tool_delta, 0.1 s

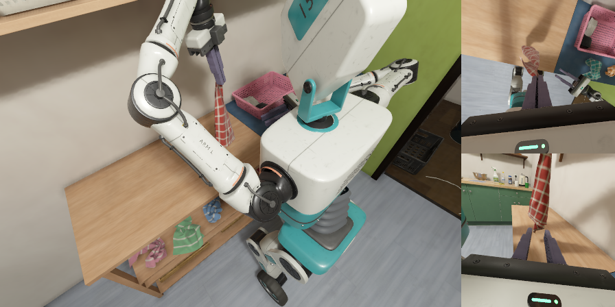R 100 586 694, -92 21 -33, -33 0 94, 30. L -63 337 615, 13 99 9, 49 -15 86, 2. Base. Camera 773, -7 75 66, 100 9 0

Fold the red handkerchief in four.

R500500500 L498499500501503518503 B500500500
